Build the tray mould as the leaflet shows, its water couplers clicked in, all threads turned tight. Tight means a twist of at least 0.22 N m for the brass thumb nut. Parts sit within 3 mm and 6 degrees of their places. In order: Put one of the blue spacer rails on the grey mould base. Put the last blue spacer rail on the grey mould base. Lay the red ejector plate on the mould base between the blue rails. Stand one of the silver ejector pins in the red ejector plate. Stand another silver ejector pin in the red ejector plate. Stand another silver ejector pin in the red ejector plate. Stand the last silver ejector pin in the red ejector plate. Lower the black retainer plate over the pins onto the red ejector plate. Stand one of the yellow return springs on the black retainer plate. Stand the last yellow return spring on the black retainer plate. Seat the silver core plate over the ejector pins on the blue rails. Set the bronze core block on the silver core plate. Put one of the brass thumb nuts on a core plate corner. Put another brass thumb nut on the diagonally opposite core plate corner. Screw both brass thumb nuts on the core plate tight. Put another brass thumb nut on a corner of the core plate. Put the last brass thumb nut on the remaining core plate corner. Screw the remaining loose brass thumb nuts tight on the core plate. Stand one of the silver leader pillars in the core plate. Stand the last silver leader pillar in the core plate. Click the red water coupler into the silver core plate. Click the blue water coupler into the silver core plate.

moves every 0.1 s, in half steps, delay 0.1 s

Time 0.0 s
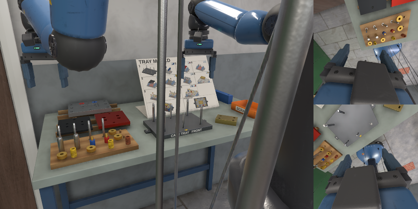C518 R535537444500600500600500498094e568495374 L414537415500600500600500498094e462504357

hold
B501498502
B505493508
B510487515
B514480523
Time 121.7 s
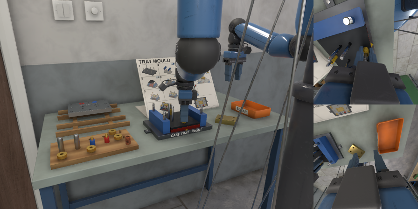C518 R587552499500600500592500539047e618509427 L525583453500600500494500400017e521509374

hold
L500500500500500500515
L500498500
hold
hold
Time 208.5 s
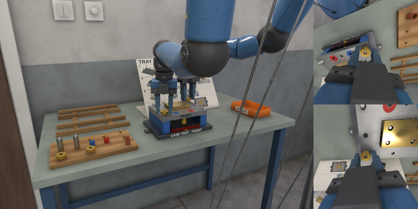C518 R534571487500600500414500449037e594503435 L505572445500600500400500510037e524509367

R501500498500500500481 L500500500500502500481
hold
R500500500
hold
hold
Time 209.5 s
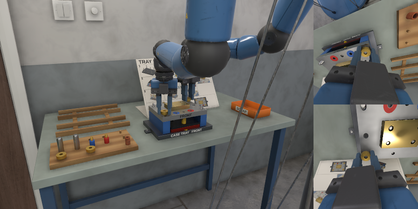C518 R534571487501600500413500451028e594503435 L505572445500600500401500513028e524509367

R500500500500598500500 L500500500500598500500
R500500500500606500500 L500500500499606502500
R500500500500608500500 L500500500499608502500
R500500500500608500500 L500500500500608500500
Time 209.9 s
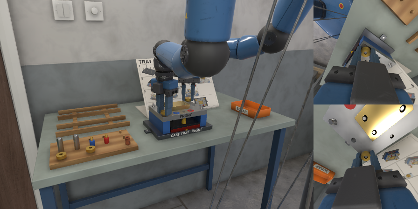C518 R534571487500600500402500521028e594503435 L505572445500600500434500575028e524509367

R500500500500608500500 L500500500500608500500
R500500500500608500500 L500500500500608500500
R500500500500608500500 L500500500500608500500
R500500500500610500500 L500500500500610500500
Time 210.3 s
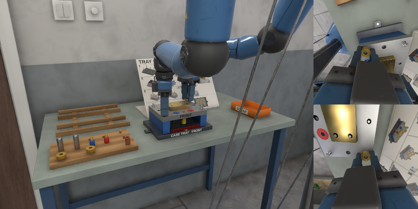C518 R534571487500600500458500591028e594503435 L505572445500600500520500598028e524509367

R500500500500610500500 L500500500500610500500
R500500500500608500500 L500500500500608500500
R500500500501608498500 L500500500500608500500
R500500500501608498500 L500500500500608500500
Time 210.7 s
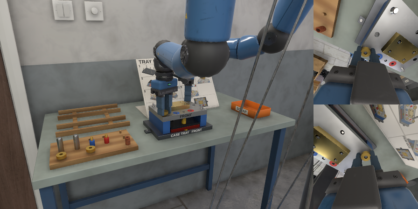C518 R534571487500600500528500596028e594503435 L505572445500600500580500560028e524509367

R500500500500608500500 L500500500500608500500
R500500500500610500500 L500500500500610500500
R501500498500608500500 L500500500500608500500
R501500498500608500500 L500500500500608500500
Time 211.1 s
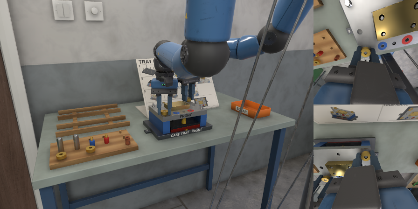C518 R534571487500600500594500535028e594503435 L505572445500600500596500472028e524509367

R501500498500608500500 L500500500500608500500
R500500500500608500500 L500500500500608500500
R500500500500608500500 L500500500500608500500
R500500500500610500500 L499500502500610500500
